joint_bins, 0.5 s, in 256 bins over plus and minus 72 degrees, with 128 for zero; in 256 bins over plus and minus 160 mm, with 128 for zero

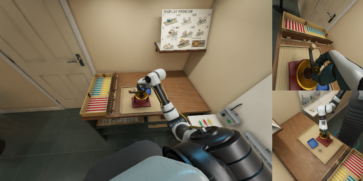R joints 18 23 108 39 -89 -18, 497 -282 999, 0 0 -100, 87 50 0, 21, tips 17 29 124, 24 64 126, 6 64 125, -10 40 63, -21 40 57. Torso joints 450. Camera 63 -37 1551, 61 -27 -74, -41 -91 0

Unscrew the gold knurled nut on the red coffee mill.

150 131 98 165 100 58 42 127 109 134 130 138 131 128 136 131 128 128 129 127 128 128 128
